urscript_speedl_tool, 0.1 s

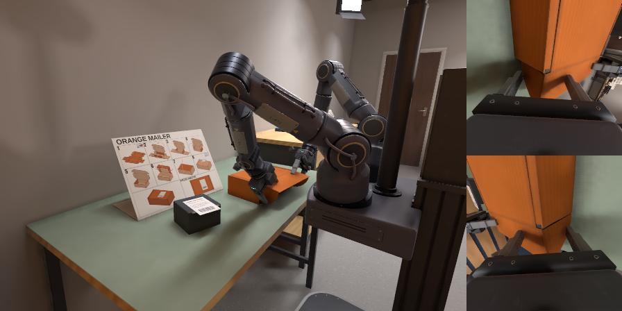R 299 350 1088, -45 73 -52, 47 68 56, 85. L 152 351 914, 44 73 52, 47 -68 56, 86. Base. Camera 415, 1 23 97, 100 -2 0

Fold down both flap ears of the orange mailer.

speedl(in_tool([0.002, -0.003, -0.004, 0.00, 0.00, 0.00]), a=5) # right
rq_move(60) # right
speedl(in_tool([0.000, 0.005, -0.018, 0.19, 0.03, -0.02]), a=5) # left
rq_move(58) # left
set_base([0.000, 0.000, 0.00])
